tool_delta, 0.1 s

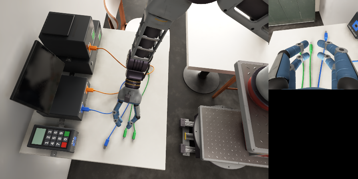R -12 700 170, -18 59 -79, -97 0 22, 21, tips 18 -19 147, 18 18 147, -18 19 147, -18 -18 146. Camera 759, 4 91 41, 100 -4 0

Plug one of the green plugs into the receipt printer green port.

R499494518501500499499t500500500i500500500m500500501r500499500
